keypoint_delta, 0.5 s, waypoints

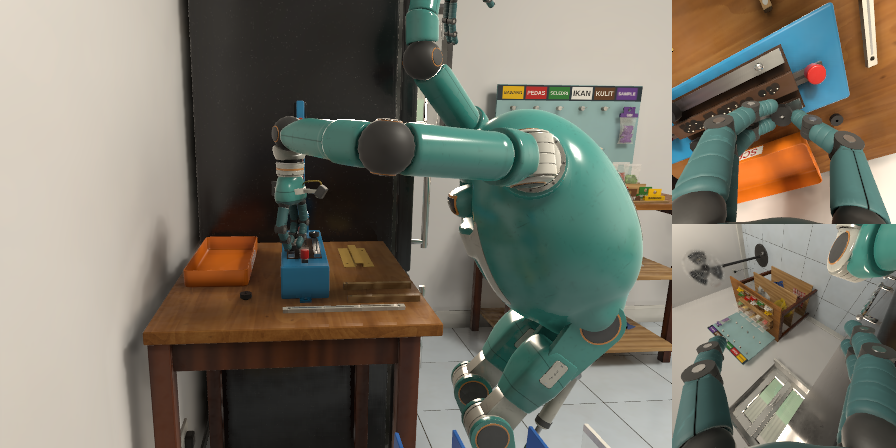R 363 -243 1475, 52 71 47, -72 66 -21, 126, tips 0 -75 146, 12 74 147, -12 74 147. L -96 281 1084, 0 100 0, -37 0 -93, 15, tips 0 16 145, 12 -15 146, -12 -17 146. Base. Camera 381, 0 21 98, 100 -1 0

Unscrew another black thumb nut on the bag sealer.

R500500500t500500500 L501500501526499492474499507t500505500i500496500m500496500 B500500500
